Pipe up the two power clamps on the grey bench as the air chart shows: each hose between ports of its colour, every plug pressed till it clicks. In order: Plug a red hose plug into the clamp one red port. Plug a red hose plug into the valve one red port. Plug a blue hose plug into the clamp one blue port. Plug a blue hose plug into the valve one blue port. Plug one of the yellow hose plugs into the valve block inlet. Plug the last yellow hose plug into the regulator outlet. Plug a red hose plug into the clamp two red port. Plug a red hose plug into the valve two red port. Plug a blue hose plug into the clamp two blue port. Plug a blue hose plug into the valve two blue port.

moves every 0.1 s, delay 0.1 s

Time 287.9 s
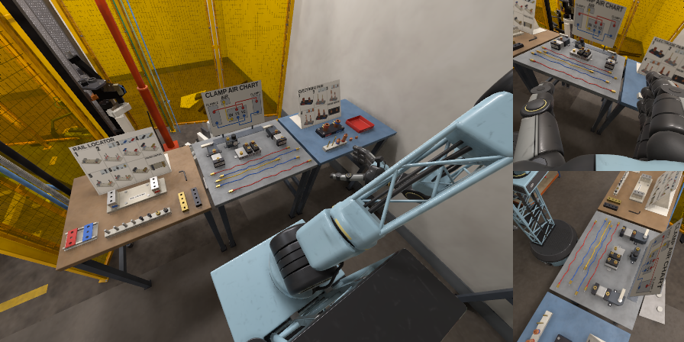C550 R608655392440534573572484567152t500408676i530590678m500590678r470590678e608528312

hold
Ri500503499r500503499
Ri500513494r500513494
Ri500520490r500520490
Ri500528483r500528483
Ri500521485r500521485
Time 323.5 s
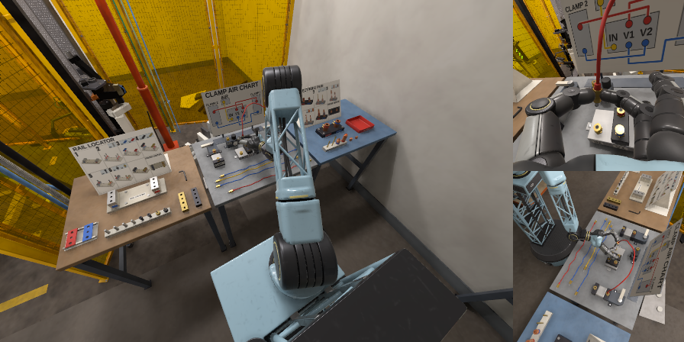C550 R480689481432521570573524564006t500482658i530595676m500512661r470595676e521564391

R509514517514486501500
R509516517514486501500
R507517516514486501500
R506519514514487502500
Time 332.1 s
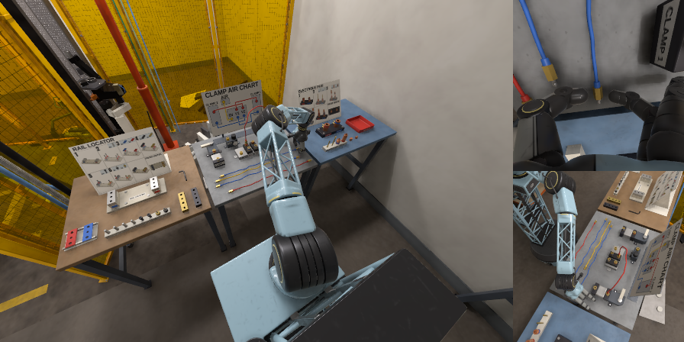C550 R576727492499600503474497596032t500471658i530622660m500527660r470625657e515610405

R500506501
hold
hold
hold
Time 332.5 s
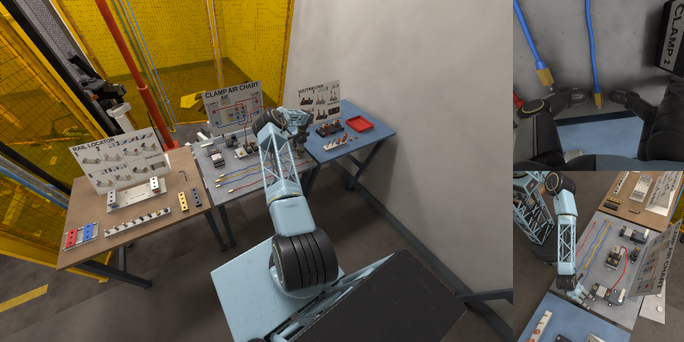C550 R576729492499600503474497596032t500471658i530622660m500527660r470625657e515611405

hold
Rt500503500i500503497m500497500
Rt500505500m500495500
hold
Rm500495500
Rt500503500m500495500
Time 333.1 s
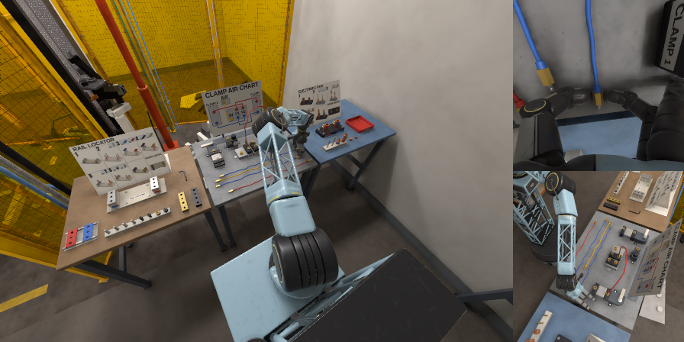C550 R576729492499600503474497596024t500475658i530621660m500522660r470625657e515611405

Rm500495500
Rt500503500m500495500
Rt500504500m500495500
Rt500504500m500495500
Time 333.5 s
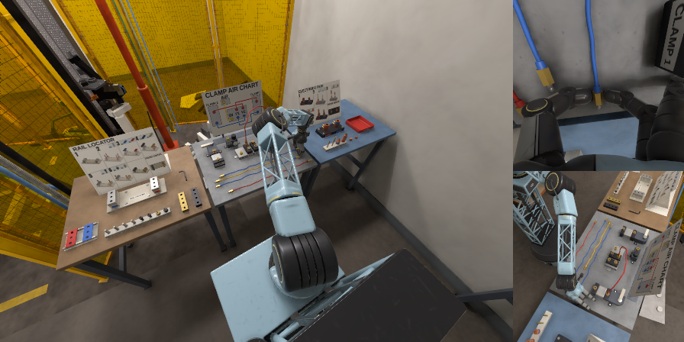C550 R576729492499600503474497596016t500478658i530621660m500516660r470625657e515611405

Rt500501500m500499500
Rt500502498i500502498m500495497r500499501
Ri500501499r500497502
R500496500t500503498i500501499m500494497r500497503
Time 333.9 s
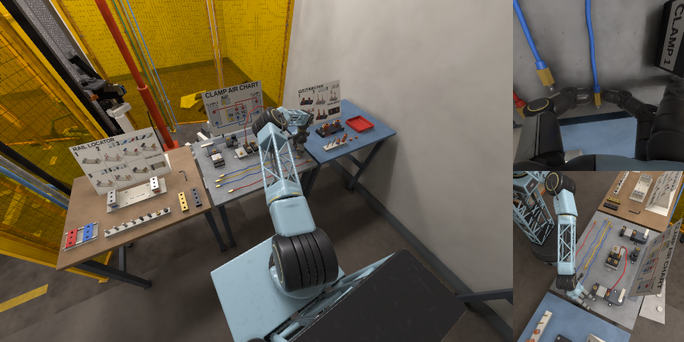C550 R576729492499600503474497596013t500479658i530621661m500515660r470625657e515611405

R500489500t500503499i500501499r500498502
R500484499m500497499r500496503
R500482500t500503499m500496499r500498502
R500486500t500504499i500502498r500498501
